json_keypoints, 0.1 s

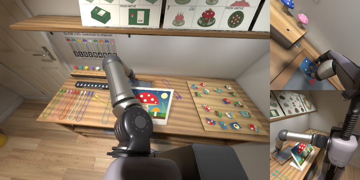R 145 -709 34, 0 -2 -100, -19 -98 2, 9, tips 12 24 104, 13 55 105, 5 36 59, -9 34 53. Base. Head -85 52. Camera 56 -78 681, 5 -61 -79, -100 -9 0
{"arm": {"points": [144.6, -706.1, 153.6, 147.7, -695.0, 33.3, 142.3, -723.1, 33.9], "thumb": [12.3, 24.2, 104.4], "index": [12.5, 55.0, 105.4], "middle": [5.5, 35.9, 58.9], "ring": [-8.5, 34.4, 52.5]}, "base": [0.0, 0.0, 0.000], "head": [-1.484, 0.909]}

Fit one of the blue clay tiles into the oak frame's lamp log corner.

{"arm": {"points": [143.0, -706.6, 169.1, 146.2, -694.3, 48.8, 140.7, -724.6, 49.5], "thumb": [12.6, 23.0, 104.9], "index": [12.3, 54.6, 105.3], "middle": [5.5, 36.4, 61.7], "ring": [-8.6, 34.1, 53.9]}, "base": [-0.1, 0.0, 0.000]}
